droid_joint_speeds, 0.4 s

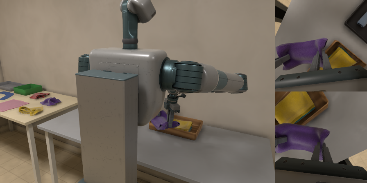R joints 78 27 -103 120 -114 76 -39, 479 -50 960, 8 9 -99, -69 -72 -12, 11. L joints 82 25 -101 91 -92 73 22, 602 81 963, -8 -9 -99, 69 71 -12, 11. Torso joints 861. Base. Camera -666 -417 1532, 85 45 -28, 47 -88 1

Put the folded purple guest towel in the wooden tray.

[0.07, 0.02, 0.01, -0.41, 0.27, -0.15, -0.89, 0.95, 0.01, -0.05, 0.02, -0.25, 0.04, -0.01, 0.23, 0.95, -0.001, 0.000, 0.000, 0.000]
